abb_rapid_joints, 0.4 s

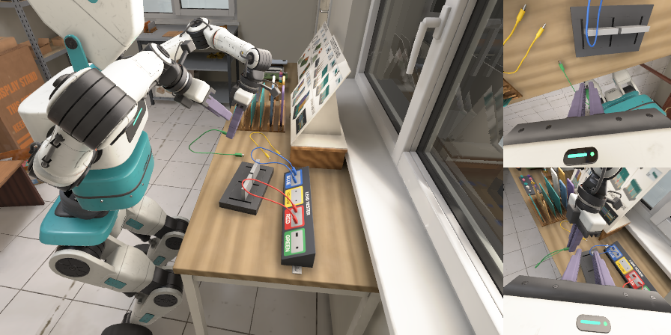R joints 137 34 -97 130 -87 58 62, 386 14 264, 54 43 -72, 67 -74 6, 28. L joints 115 24 -108 85 -48 95 40, 405 103 142, -36 -4 -93, -26 -95 14, 9. Torso joints 224. Base. Camera 417 -762 657, 5 79 -61, 100 -7 0
T_ROB_R: MoveAbsJ [137.2,33.5,-97.4,130.3,-87.3,57.7,62.1], vmax, fine, tool0;
T_ROB_R: g_MoveTo 28.3;
T_ROB_L: MoveAbsJ [114.6,24.4,-108.2,85.5,-48.5,94.6,39.6], vmax, fine, tool0;
T_ROB_L: g_MoveTo 8.9;
Set_torso [223.6];
Set_base [0.0,0.0,0.0];

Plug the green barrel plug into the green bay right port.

T_ROB_R: MoveAbsJ [136.6,27.9,-100.0,132.4,-96.6,57.6,76.9], vmax, fine, tool0;
T_ROB_L: MoveAbsJ [114.7,22.8,-111.4,82.2,-43.8,91.6,53.1], vmax, fine, tool0;
T_ROB_L: g_MoveTo 0.3;
Set_base [0.1,-0.1,0.0];
